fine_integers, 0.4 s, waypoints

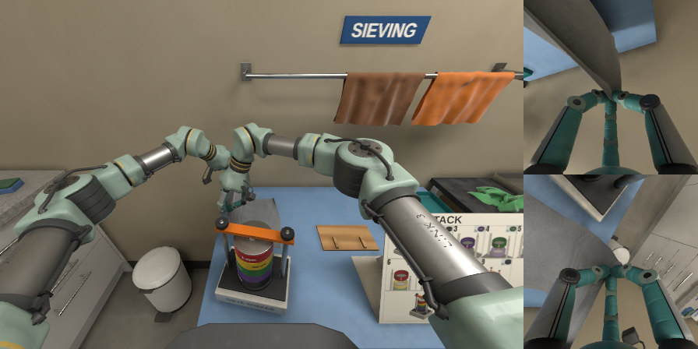R 544 116 975, -14 33 -93, -2 94 33, 1, tips 0 -10 144, 6 4 143, -7 5 143. L 743 113 996, 53 -41 -74, 10 90 -43, 0, tips 0 10 145, 5 -4 145, -5 -3 144. Base. Head 0 36. Camera 116 2 1422, 81 0 -59, 0 -100 0
54441,11576,97458,626,-29582,-5081,99,0,-960,14385,634,437,14292,-669,470,14328,74317,11284,99632,-414,25024,-6012,0,0,967,14539,536,-410,14520,-529,-303,14426,0,0,0,11,6270

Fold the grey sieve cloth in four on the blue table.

54438,14021,94579,614,-29432,-5336,0,0,-80,13935,-471,-232,13535,609,-312,13503,74337,13709,96804,-414,25024,-5996,0,0,-62,13997,-787,435,13619,669,359,13693,-1,10,2,11,6247
